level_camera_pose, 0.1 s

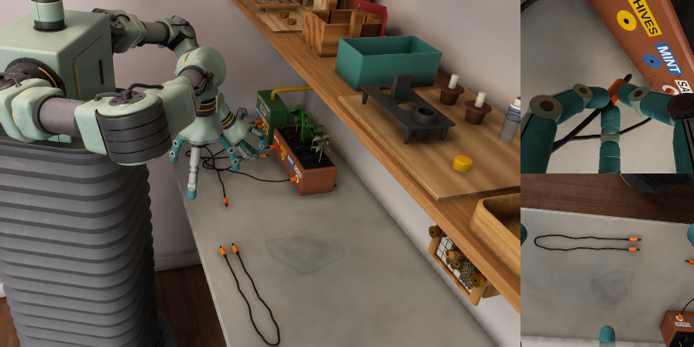R -88 615 911, 0 100 0, 12 0 99, 142, tips 0 -82 147, 71 41 147, -71 41 147. L 50 880 1435, 64 76 8, 76 -65 10, 9, tips 0 19 146, 9 -2 144, -10 -2 144. Base. Camera 1765, 4 56 83, 100 -7 0
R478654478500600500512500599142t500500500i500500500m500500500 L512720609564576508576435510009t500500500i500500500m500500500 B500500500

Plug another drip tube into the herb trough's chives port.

L516723614566572519569431520000i488501494m512501494
